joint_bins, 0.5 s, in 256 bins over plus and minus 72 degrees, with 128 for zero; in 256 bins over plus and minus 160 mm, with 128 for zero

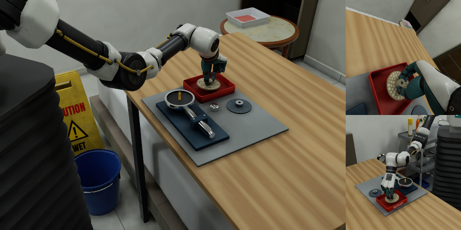R joints 36 15 56 19 -57 -12, 620 -359 55, 0 0 -100, 100 3 0, 18, tips 15 29 124, 24 62 125, 6 62 126, -10 43 56, -22 42 50. Torso joints 442. Base. Camera -399 -722 696, 72 36 -60, 44 -90 -2

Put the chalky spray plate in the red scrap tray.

129 127 120 129 135 125 8 128 128 128 128 128 128 128 128 128 128 128 128 128 128 128 128 128 128 128
